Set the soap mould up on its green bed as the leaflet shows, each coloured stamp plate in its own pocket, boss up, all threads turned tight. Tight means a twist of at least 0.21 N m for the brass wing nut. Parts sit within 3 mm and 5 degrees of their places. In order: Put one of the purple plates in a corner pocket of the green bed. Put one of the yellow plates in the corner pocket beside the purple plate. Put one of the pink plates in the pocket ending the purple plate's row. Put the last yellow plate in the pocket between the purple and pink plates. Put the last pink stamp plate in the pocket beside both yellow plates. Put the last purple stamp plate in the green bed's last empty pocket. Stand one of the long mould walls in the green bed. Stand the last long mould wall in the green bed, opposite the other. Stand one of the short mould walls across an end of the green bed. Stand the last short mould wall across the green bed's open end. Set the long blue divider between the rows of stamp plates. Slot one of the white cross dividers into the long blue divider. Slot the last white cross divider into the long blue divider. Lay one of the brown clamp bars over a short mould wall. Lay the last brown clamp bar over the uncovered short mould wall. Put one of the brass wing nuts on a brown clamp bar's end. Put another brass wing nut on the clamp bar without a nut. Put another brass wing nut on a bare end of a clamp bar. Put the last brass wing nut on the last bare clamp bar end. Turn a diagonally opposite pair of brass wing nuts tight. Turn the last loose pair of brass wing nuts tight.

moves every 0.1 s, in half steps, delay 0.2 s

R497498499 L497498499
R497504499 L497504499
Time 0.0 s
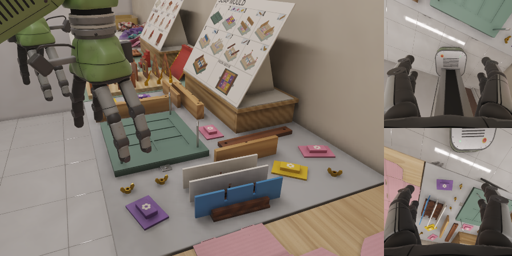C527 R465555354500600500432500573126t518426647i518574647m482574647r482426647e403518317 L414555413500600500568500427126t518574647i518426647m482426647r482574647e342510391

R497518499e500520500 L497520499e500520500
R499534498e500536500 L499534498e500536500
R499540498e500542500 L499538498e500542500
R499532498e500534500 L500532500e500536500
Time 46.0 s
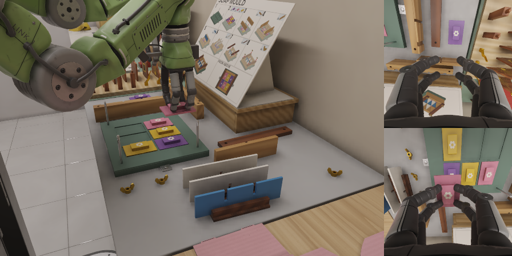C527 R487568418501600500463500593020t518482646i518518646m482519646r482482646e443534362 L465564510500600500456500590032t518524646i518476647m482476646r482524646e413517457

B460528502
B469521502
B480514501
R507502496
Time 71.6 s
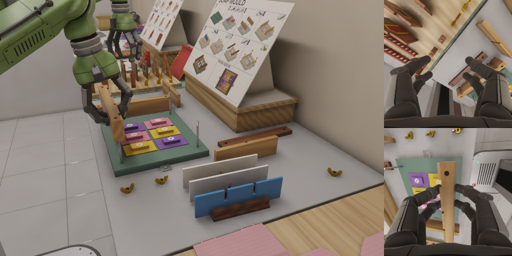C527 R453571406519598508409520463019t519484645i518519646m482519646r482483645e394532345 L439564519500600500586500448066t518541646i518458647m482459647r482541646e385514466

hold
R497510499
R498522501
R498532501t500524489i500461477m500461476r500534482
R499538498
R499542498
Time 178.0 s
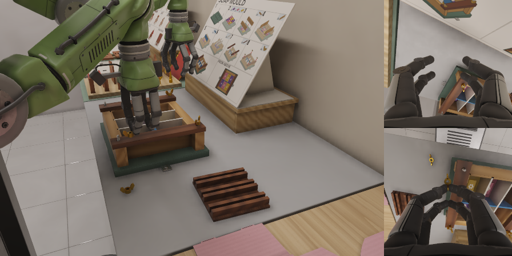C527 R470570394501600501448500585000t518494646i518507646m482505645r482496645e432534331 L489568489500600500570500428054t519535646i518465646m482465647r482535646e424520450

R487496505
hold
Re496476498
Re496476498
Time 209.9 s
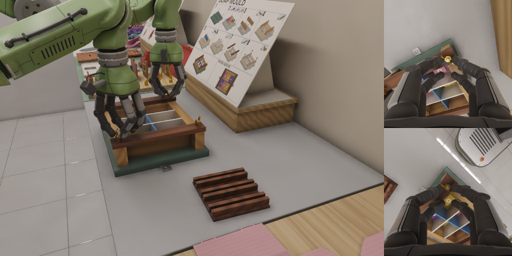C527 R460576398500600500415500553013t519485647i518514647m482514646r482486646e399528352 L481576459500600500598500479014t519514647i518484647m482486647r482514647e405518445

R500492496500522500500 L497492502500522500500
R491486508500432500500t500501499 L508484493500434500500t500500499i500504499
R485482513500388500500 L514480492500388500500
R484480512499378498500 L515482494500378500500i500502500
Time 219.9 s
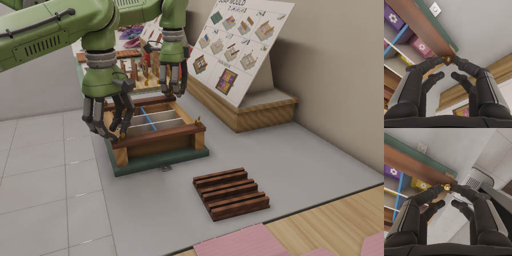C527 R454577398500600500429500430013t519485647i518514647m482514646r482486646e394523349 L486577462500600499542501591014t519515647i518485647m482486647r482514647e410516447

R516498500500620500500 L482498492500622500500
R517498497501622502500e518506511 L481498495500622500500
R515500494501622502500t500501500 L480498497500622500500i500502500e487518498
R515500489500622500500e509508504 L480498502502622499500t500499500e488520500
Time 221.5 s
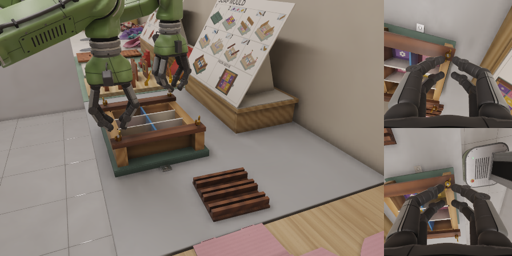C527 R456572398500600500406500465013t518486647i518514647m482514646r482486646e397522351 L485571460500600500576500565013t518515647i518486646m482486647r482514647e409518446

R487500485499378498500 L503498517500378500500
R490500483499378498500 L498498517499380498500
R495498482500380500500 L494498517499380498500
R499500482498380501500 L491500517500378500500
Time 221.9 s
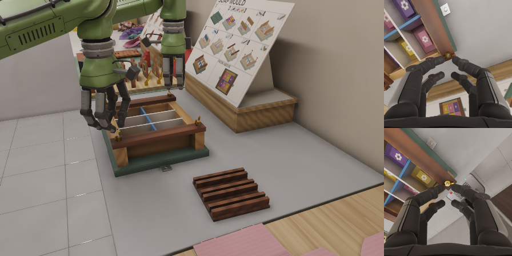C527 R453572396500600500469500405013t518486647i518514647m482514646r482486646e393519348 L486571464500600500496500600013t518515647i518486646m482486647r482514647e411516447

R504512482498378501500 L487512514500378500500
R505524484500394500500 L487522510500394500500
R500526496502478499500 L495526503500478500500
R493520508502568499500 L506518494500568500500
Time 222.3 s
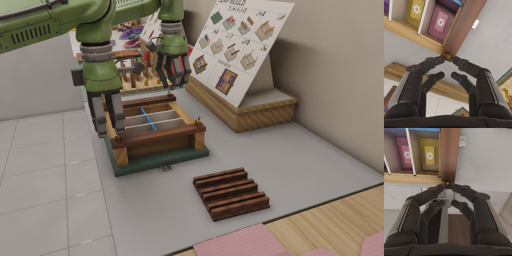C527 R453573392500600500554500416013t518486647i518514647m482514646r482486646e392515346 L484573467500600500420500561013t518515647i518486646m482486647r482514647e410518449

R493510516500612500500 L510510485500612500500
R495504516500622500500e509512508 L506504483500620500500
R499500519500622500500 L503500480500622500500t500499500
R504500519500622500500 L498498480501622497500
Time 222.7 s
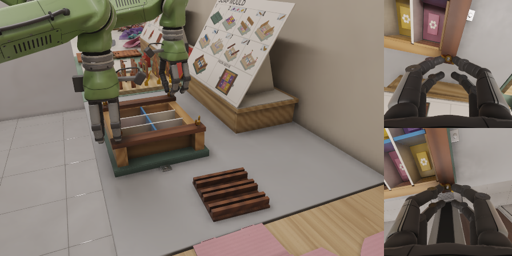C527 R453577394500600500510500401013t518485647i518515647m482514646r482486646e392518346 L486577465500600500456500590014t518515647i518485646m482486647r482514647e410517449

R508500514500622500500 L494500481501622497500
R511500512500622500500 L492500482500622500500t500498500
R512500509500622500500 L487500485501622502500
R515498506500622500500t500501499 L484498488500622500500e490516494
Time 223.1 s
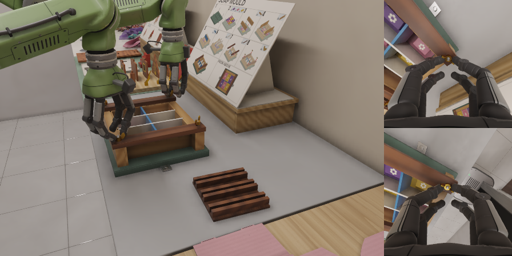C527 R454577397500600500437500422014t518485647i518515647m482514646r482486646e394521348 L486577462501600500532500595014t518515647i518485646m482486647r482514647e410517447

R517498502500622500500e515512510 L482498489500622500500i500501500
R517500497500622500500t501502499 L480500493500622500500e485514497
R515498494502622499500 L479498500502622499500t500499499i500502500e483512498
R513500490502622499500 L479500503500622500500
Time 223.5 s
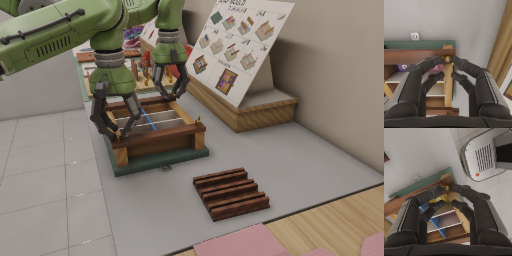C527 R457577399500600500400500501014t518485646i518515647m482514646r482486646e397525351 L483577459500600499594500534014t518514647i518485647m482486647r482514647e407519445

R511498487500620500500 L481498506500622500500
R507498484500612500500t500502500 L484498509500614500500
R503498489500572500500 L490498506500572500500i500503499
R500500496500528500500
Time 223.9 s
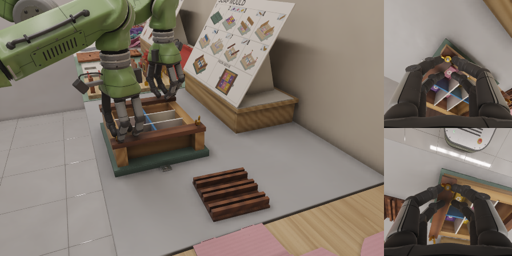C527 R461577397500600500446500584013t519485646i518515647m482514646r482486646e399528352 L479577460500600500579500439013t519514646i518485647m482486647r482514647e404521445

L498498501500504500500
Li500503499
hold
R497498502500492500500 L499498498500492500500i500504499
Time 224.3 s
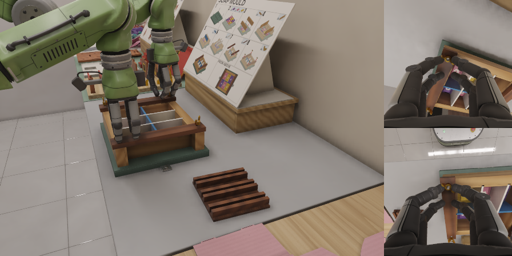C527 R461577396500600500466500594012t518486647i518515647m482514646r482486646e400529352 L478577461500600500565500424013t519514646i518485647m482486647r482514647e403521445

R492492507500450500500 L503492494500450500500
R488486511500404500500 L510484490500406500500t500500501
R486482512500384500500 L514480492500384500500
R485480511500380500500t500499500 L516480496500380500500t500501500i500499500
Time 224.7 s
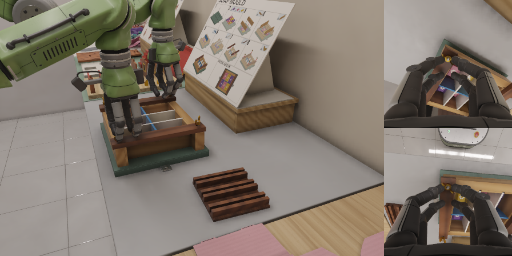C527 R461577396500600500452500588012t518486647i518514647m482514646r482486646e399529352 L479577460500600499575500434011t519514646i518486647m482486647r482514647e403521445

R481480506500378500500 L515480498500378500500i500498500
R479482503499378498500 L515482503500378500500
R480490497499378498500 L516488507500378500500i500498500
R481496495500378500500 L513494511500378500500
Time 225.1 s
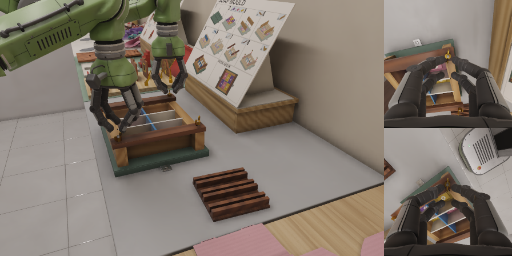C527 R457572399500600500400500509012t519486647i518514647m482514646r482486646e398524352 L483572459500600500596500526011t519515646i518487646m482486647r482514647e407519445

R483498491500378500500 L510498513500378500500
R484500488500380500500 L506498515500380500500
R487500485500380500500e487476489 L503500517500380500500
R490498483500378500500e488474491 L498498517499378498500
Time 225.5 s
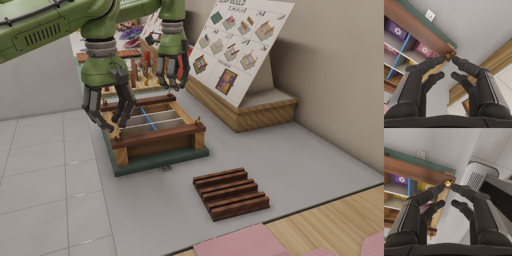C527 R454571397500600500431500428013t519486647i518514647m482514646r482486646e395521349 L486571462500600500540501592013t519515646i518485646m482486647r482514647e410517447

R496498481499378498500 L494498517499378498500
R498502480499378498500e493490495 L489500518500378500500
R504512482500380500500e498498497 L488510516500378500500e500506504
R506522485500394500500 L487524510500394500500e491508505
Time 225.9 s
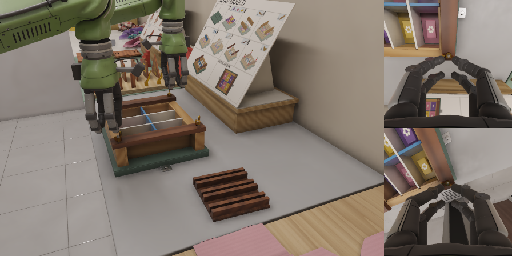C527 R453571394500600500513500401013t519486647i518514647m482514646r482486646e392516347 L485572466500600499454501589013t519515646i518485646m482486647r482514647e410517448

R500524496500470500500 L496524500500472500500e496500500
R492522507500554500500 L503522494500556500500e504496500
R494510513499598498500 L509510488500598500500e508492498
R494504515500606500500 L507502484502608499500e507494496
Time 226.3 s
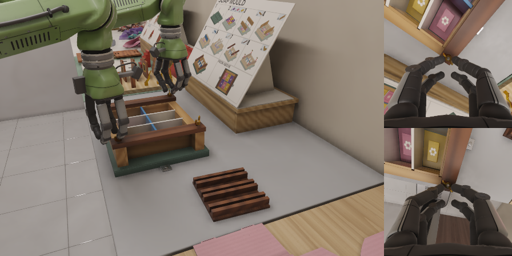C527 R453576392500600500554500416013t519486647i518514647m482514646r482486646e391516346 L484576467500600500420500560013t519515646i518485646m482486647r482514647e409518449

R497500515500606500500 L505498484502608499500e503496494
R502500515500606500500 L500498484500608500500i500501500e502498495
R503500514500606500500 L497498483500608500500t500499500
R507498512500604500500 L495498482500608500500
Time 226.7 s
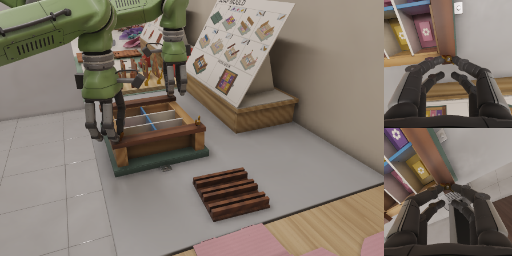C527 R453577395500600500490500400013t518485647i518515647m482514646r482486646e392520347 L486577465500600500476500597014t519515647i518485646m482486647r482514647e410517448

R509500511500604500500t500501500 L491498484500608500500
R510500510502606499500 L488498486500608500500t499499500
R512498505502606499500 L486498487500608500500i500502500
R513498502500604500500e515504510 L485498490500608500500
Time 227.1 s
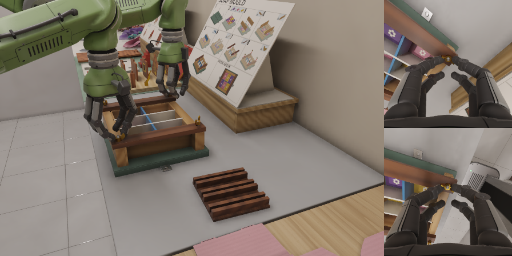C527 R455577398500600500418500443014t518485647i518515647m482514646r482486646e395523349 L485577461500600500561500579014t519515647i518484647m482486647r482514647e410518446

R513500499500604500500t501502499e515500510 L483500494500608500500t499498500e486510496
R514500497500606500500 L482500496502608499500e484516500
R514500492500606500500 L482500501502608499500i500503499e484514500
R513500490500606500500t501503499 L481500504500608500500t500498499e486504503
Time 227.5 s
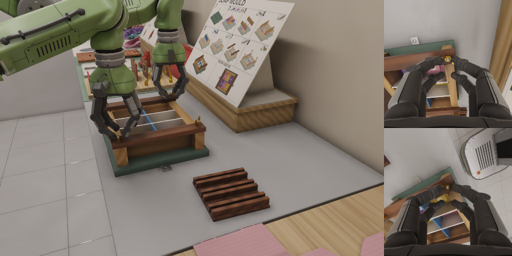C527 R457577399500600500400500507014t518485647i518515647m482514646r482486646e397525351 L483577459500600499597500522015t518515647i518484647m482486647r482514647e407519445

R509500488500606500500 L483500507500608500500i500504499e490502503
R506498487500604500500t502503499 L484498509500604500500e493502504
R504500486500586500500 L490498510500588500500t499498499i500506498e496500505
R501500490500564500500i500497499 L493500508500566500500
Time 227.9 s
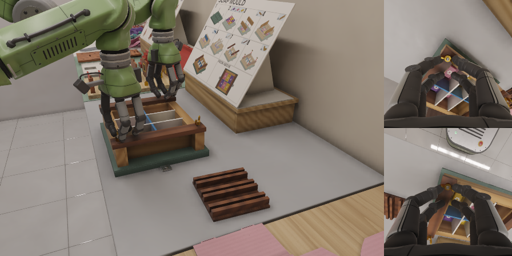C527 R461577397500600500441500580015t517484647i518516647m482514646r482486646e399527352 L479577460500600500579499439016t519515647i518483647m482486647r482514647e403521445

R499500494500538500500i500496499 L496500505500538500500
Rt503504499 Lt498497499i500507498
Ri500495499 Lt497497498
L500498500t497496498i500508497
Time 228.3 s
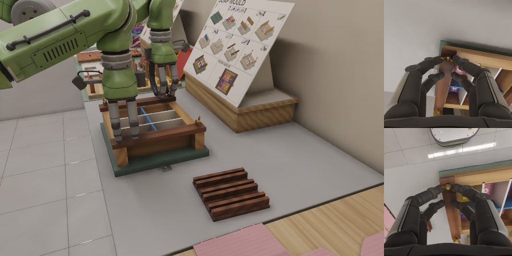C527 R462577395500600500476500597016t517485647i518517647m482514646r482486646e400529352 L477577461500600499550499413016t520516647i518483647m482486647r482514647e402522446

Rt504504499i500494499
Lt497496499i500508497
Ri500493498 L500498500t497495498i500508497
Rt504505498 Li500509497
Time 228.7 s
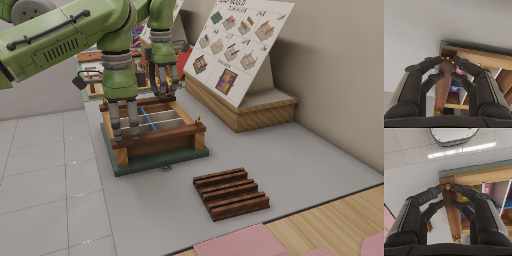C527 R462577396500600500475500597016t518485647i518517647m482514646r482486646e400529352 L477577461500600499550499413016t519516647i518484647m482486647r482514647e402522446

Lt497495498
Ri500493498
Ri500492497 Lt497494498
R494498501500482500500 L501496497500484500500i500510497
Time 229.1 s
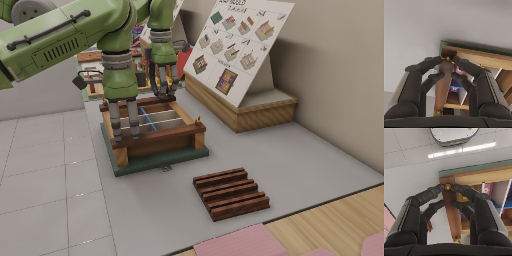C527 R462577396500600500475500597015t519485647i518516647m482514646r482486646e400529352 L478577461500600499550499414016t519516647i518484647m482486647r482514647e402522446

R492494507500442500500t503505497 L505494493500442500500
R492490509500428500500t502505497i500492497 L506488490499428498500
R492480507500456500500 L501476493499458498500i500509497
R497468502500484500500t501504498 L495466496500486500500t499497499
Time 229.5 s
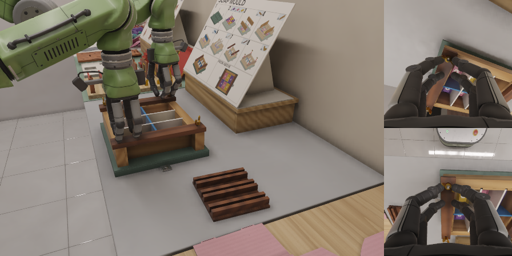C527 R461577397500600500451500587011t521486646i518514646m482514646r482486646e400529352 L479577461500600499572500430012t516514646i518486647m482486647r482514647e403522445

R500460500500494500500t499501500i500500501 L494458497500492500500t501501501i500503499
R505462502500482500500t498497502i500505502 L490464499500478500500t502503502i500495502
R516476505500462500500t497496502 L483478498500456500500t503504501i500493502
R525490507500442500500i500504501 L472492495501432502500t502503501i500493502
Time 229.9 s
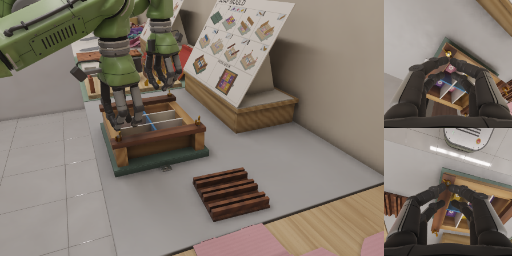C527 R461570397500600500438500578004t521489645i518509645m482514646r482486646e400526352 L478569460501600499582499442002t516511646i518493644m482486647r482514647e403521445

R531498510499420498500 L463500491499410503500
R536500512499406498500 L460502490498396501500
R538500511500398500500 L457502490498392501500
R541500511500396500500 L456502491498390501500
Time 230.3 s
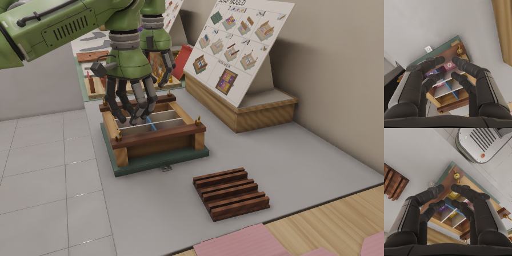C527 R467568399500600500408500540012t518486646i518514646m482514646r482486646e404522355 L472568458501600499600499494012t519515647i518486646m482486647r482514647e399523444

R541500511501396497500 L456502491499390503500
R539500512501396497500 L458502491499392503500
R539500512502396499500 L458502491501392502500
R541500511500396500500 L458502491499390503500
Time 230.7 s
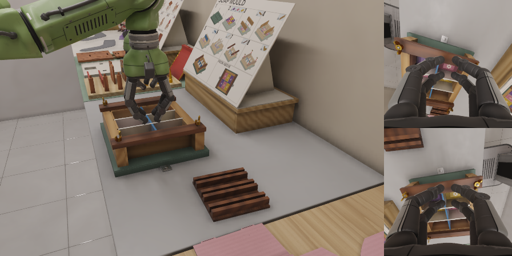C527 R475569401500600499403500475012t518486646i518514646m482514646r482486646e411517359 L464568457501600499580499560013t519515647i518486647m482486647r482514647e391529443

R541502511499396498500e522488510 L458502491498390501500e467506494
R539502512501396497500 L458504491498390501500
R539500512502398499500 L456502491498390501500
R538502511500398500500e538464518 L456502491498390501500
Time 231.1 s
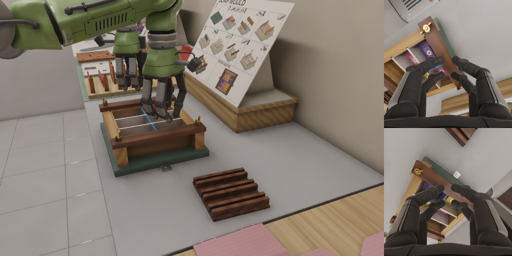C527 R484569404500600499448499415012t518486646i518514646m482514646r482486646e419513363 L456569455501600500511500599013t519515647i518486647m482486647r482514647e384532441

R541500511501396497500 L458502491499392503500
R538500511502402499500 L460502490499392503500
R533502509502414499500 L457504490498390501500
R525500507501434497500 L458504491500396500500
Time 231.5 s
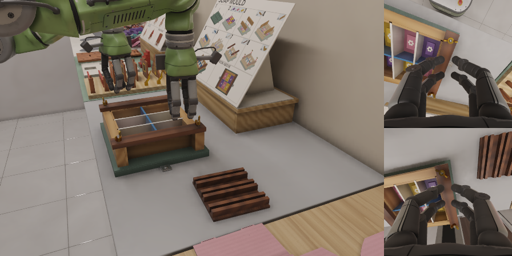C527 R494570408500600500530500405012t518486646i518514646m482514646r482486646e427507367 L446569452500600500429500570013t519515647i518486647m482486647r482514647e376535440

R514500504501456497500 L462502494500406500500
R507498501500476500500 L471500493500422500500
R502500499500490500500 L478502494498448501500
L488502495498470501500
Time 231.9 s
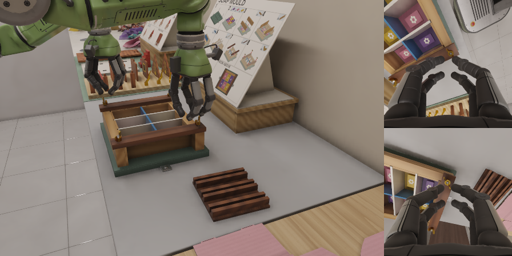C527 R498570409500600500566500425012t518486646i518514646m482514646r482486646e432503370 L439570451501600500401501512013t519515647i518486647m482486647r482514647e368536438

L495502498500488500500
hold
hold
hold
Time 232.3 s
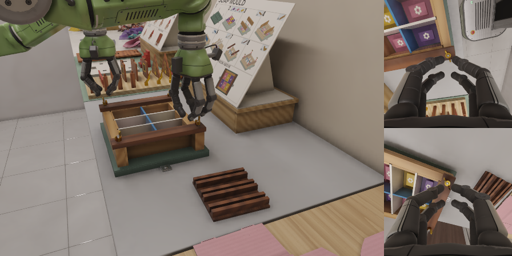C527 R499571409500600500569500428012t518486646i518514646m482514646r482486646e432503370 L436571450500600500401500485013t519515647i518486647m482486647r482514647e365536437

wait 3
R498510501 L497510499500498500500
R497522502 L497520499
R495526503500514500500 L499524498500512500500
R495520503500534500500 L503520498500534500500
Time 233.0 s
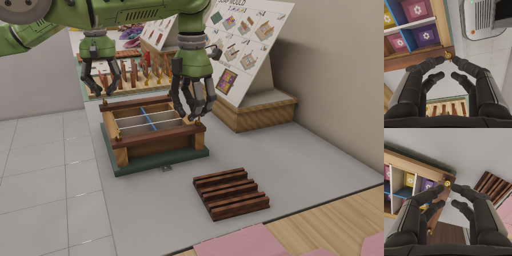C527 R499571409500600500569500427012t518486646i518514646m482514646r482486646e432503370 L436571450500600500401500485013t519515647i518486647m482486647r482514647e365537437

R493512508502568499500 L510514497500570500500
R494502513502596499500 L514504497500602500500
R493500516500610500500 L514498492500618500500
R497498515500612500500 L512498489500620500500
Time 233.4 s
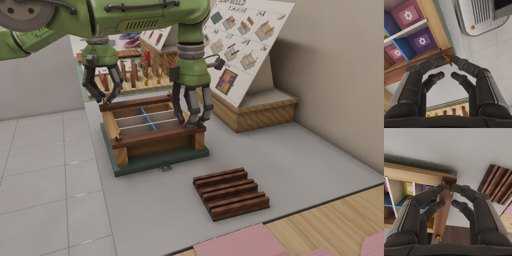C527 R498576411500600500548500412012t518486646i518514646m482514646r482486646e432506370 L437576450500600500401500511013t519515647i518486647m482486647r482514647e365538437

R500498516500614500500 L510498485500620500500
R503498514500614500500 L506498483500620500500i500501500
R507498512500614500500 L503498480499620498500i500502500
R509498511502614499500 L498498480499622498500
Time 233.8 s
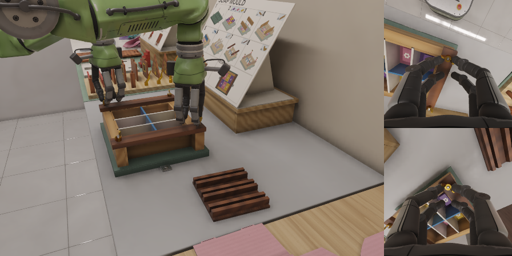C527 R498576414500600500468500405013t518485646i518515647m482514646r482486646e433509372 L440576448499600500445500584014t519515647i518484647m482486647r482514647e368535437

R511498507502614499500 L494500481500622500500i500502499
R514498504500614500500t501501500 L489500481500620500500t499499499
R514498501500612500500 L487498485500620500500
R515498498500614500500t501501500 L484498488500620500500
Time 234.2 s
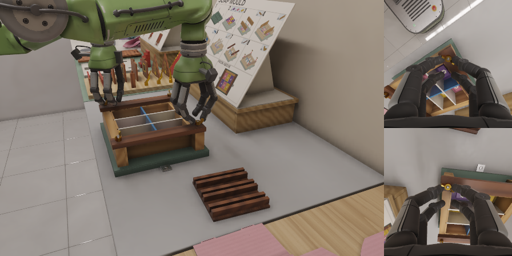C527 R500576417500600500408500460013t518485647i518515647m482514646r482486646e435510374 L441576444500600500531500595014t519515647i518485647m482486647r482514647e367533437

R513498495500614500500 L483498491500620500500
R513498490500614500500 L483498494500604500500
R509498488500614500500t500502500 L495492498499522498500
R506498487500598500500 L508484502499434498500
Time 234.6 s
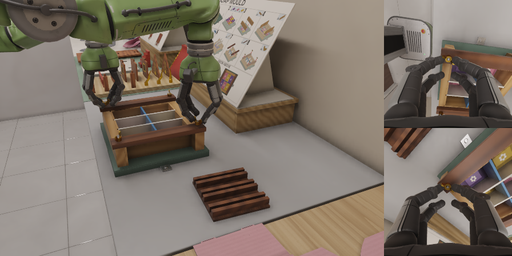C527 R504576417500600500409500541014t519485647i518515647m482514646r482486646e438510375 L438576441499600500593501537013t518515646i518485647m482486647r482514647e363531436

R498492497500518500500 L516480507500388500500t501498500
R491486508500430500500 L513482511500378500500t501500500
R484482512499386498500t500502499 L510482513500378500500i500499500
R483478510499378498500t500501499 L506482515500378500500
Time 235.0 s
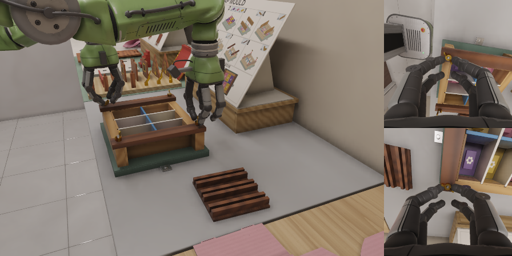C527 R506576415500600500444500583013t519485647i518515647m482514646r482486646e440511375 L439574442500600500581500559012t518514646i518486646m482486647r482514647e365531436

R480480505500378500500t500499500 L503488517500378500500
R479482500500378500500 L499496519500380500500
R479490496500378500500 L494500517500380500500
R480496493498380501500 L491498517500378500500
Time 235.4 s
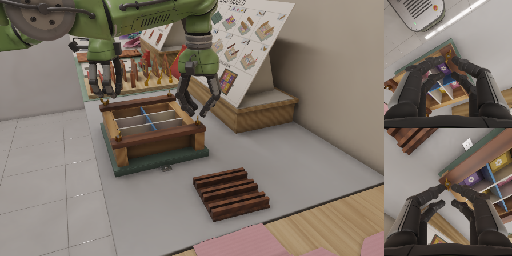C527 R503572417500600500403500523011t519487646i518515647m482514646r482486646e437509375 L441571445500600500516500599013t519514646i518486646m482486647r482514647e368532437

R482498489498380501500 L487498514500378500500
R486498487500378500500 L485500511500380500500
R490500483500378500500 L483500507500380500500
R494498481500378500500 L481500504500380500500
